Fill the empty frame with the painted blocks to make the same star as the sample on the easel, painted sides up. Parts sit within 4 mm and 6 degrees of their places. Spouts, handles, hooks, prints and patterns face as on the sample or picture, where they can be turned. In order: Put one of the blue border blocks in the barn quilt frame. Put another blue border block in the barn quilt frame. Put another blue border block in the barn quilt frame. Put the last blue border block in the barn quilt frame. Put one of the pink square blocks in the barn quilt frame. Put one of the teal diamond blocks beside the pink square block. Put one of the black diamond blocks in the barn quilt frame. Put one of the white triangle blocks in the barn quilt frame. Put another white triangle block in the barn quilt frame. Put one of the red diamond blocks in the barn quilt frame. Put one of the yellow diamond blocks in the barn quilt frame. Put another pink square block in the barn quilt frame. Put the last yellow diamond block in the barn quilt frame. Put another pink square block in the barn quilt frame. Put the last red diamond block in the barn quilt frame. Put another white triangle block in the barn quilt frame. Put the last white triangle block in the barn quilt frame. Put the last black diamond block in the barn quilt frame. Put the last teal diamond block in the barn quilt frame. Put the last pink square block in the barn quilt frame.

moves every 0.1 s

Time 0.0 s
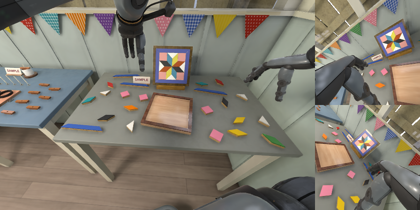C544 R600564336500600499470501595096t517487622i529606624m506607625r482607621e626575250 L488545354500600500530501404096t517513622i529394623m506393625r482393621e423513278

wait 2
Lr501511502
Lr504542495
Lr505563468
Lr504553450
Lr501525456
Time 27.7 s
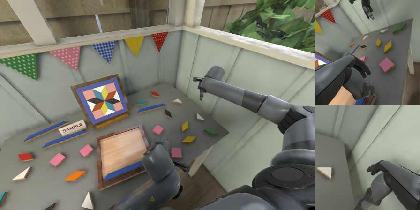C544 R576624405500600500523500597096t517488622i529605624m506606625r487540567e608568298 L508633306500600500492500400034t517478623i526428624m506428624r487460566e440624234

R462506497500492500500t500513502i499489501m500488500 L464501506500496500500
R451508497500491500500t500512501i499488500m500488500 L453501508500495500500
R445509496500489500500i499489500m500488500 L448502509500495500500
R444508496500489500500i499489500m500488500 L447502509500495500500
R445509496500489500500i499488500m500488500e480510514 L447502509500494500500e473494484
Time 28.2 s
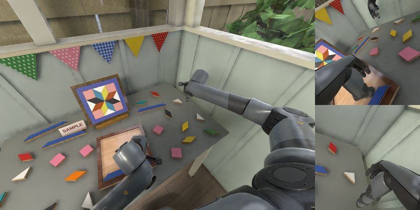C544 R551628403500600500505500600066t517504626i527586625m506587625r487540567e601574303 L485634311500600500500500400039t516481623i526426624m506425624r487460566e428623226

R446509496500489500500t500502498i499488500m500488500 L447501509500494500500
R446509497500489500500t500508499i500495500m500495500 L448501509500494500500
R446509496500488500500t500510500i500496500m500495500 L448501509500494500500
R446509496500488500500t500511500 L448501509501494500500
R445508496500489500500t500502500i500497500 L447501509501494500500
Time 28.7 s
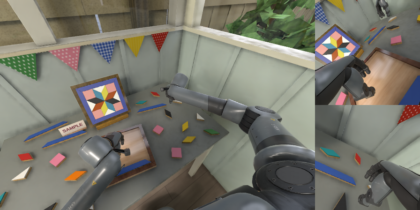C544 R521633401501600499484501599046t517513624i526576625m506575625r487540567e587580310 L457635316501600500511500401039t516481623i526426624m506425624r487460566e417619218

R445509496500489500500t500512499i499492499m500493498r500501498e468506512 L447502509500495501500
R448512496500489500500t500503500i500499500m500500499r500501500e468505511 L447502509500495501500
R455517497500491500500t500506499i500498499m500498499e470507507 L447501509500494500500
R464521498500493501500t500499500i500504500m500503501r500500501e473509504 L448502509500494500500
R478520499501495501500m500502501e482508501 L448501509501494500500
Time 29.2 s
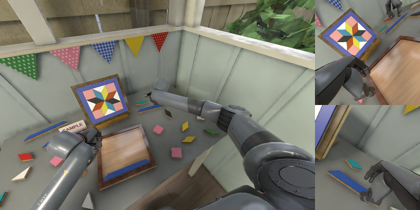C544 R496641400501600499466501594036t517520623i526572624m506573624r487541566e570583315 L428636321501600500521500402039t516481623i526426624m506425624r487460566e409614214

R491516499 L447501509501494501500
R498508499 L448501509500494501500
R500503499500500500500 L449501509500494500500
L448501509500495500500
L448501508500495500500
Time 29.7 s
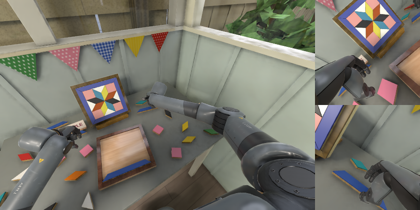C544 R493645399501600500464501593039t517519623i526574624m506574624r487541566e568585315 L400637326501600500531500405039t516481623i526426624m506425624r487460566e403610215

L448501509501494500500e488489507
L448501509501494501500
L448501509501494501500
L449504508500494501500
L455508507500495500500
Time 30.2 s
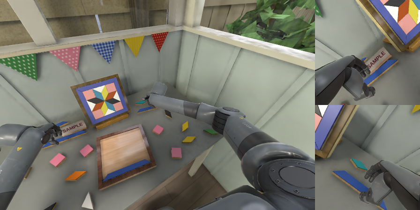C544 R493645399501600500464500593039t517519623i526574624m506574624r487541566e568585315 L371638331501600501542500409039t516481623i526426624m506425624r487460566e397604221

L463511506500496500500
L476513504
L489512502501499501500
L497508500
L500503499
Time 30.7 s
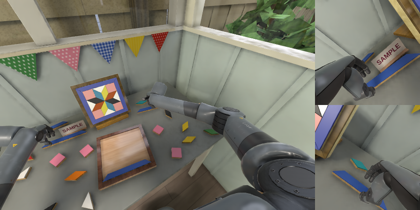C544 R493645399501600500464501593039t517519623i526574624m506574624r487541566e568585315 L360644333501600501545501411039t516481623i526426624m506425624r487460566e397603225

hold
hold
L500508500t500497500i500502500m500502500
L500515499500499501500t500492500i499507500m500507500
L500515498t500488500i499511500m500511500
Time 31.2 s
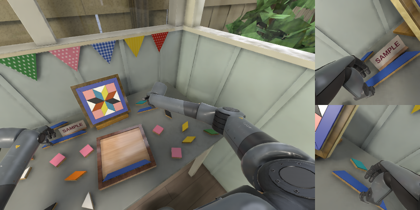C544 R493645399501600500464501593039t517519623i526574624m506574624r487541566e568585315 L360647333500600501545501411034t517478623i526428624m506428624r487460566e398604224

L500509499t500489500i499511500m500511500
R501499499 Lt501499500i500500501m500501500
Lt501496498i500500499m500500499r500500498
R500500500 Lt501494498r500500497
Lt500493499i500504499m500503499
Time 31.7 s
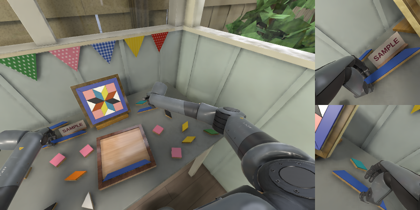C544 R493645399501600500464500593039t517519623i526574624m506574624r487541566e568585315 L360649333500600501546501411021t517471623i525434624m506433624r487460565e398605224

Lr500500497
Lm500504499r500500497
L501500498
L502500496r500500497
L503500492
